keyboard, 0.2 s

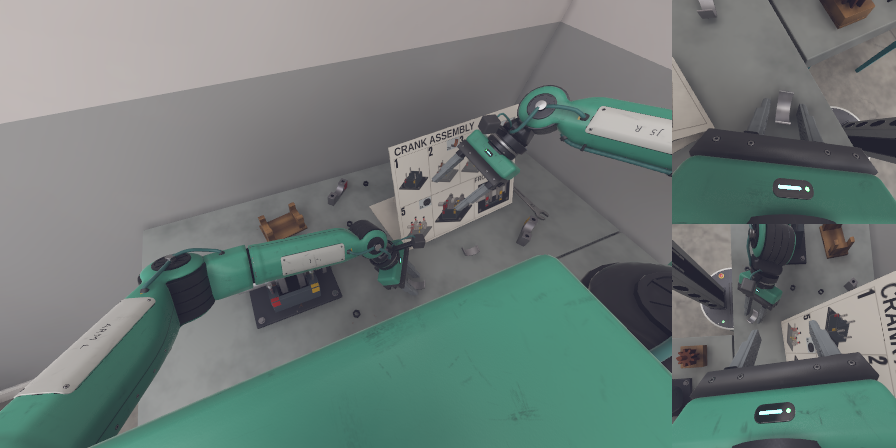R 248 444 410, -55 82 -15, -44 -14 89, 72. L 201 668 294, 64 75 -17, -26 0 -97, 40. Base. Head -22 54. Camera 684, 0 81 59, 100 0 0

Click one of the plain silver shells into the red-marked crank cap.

L> a1 r3 x21
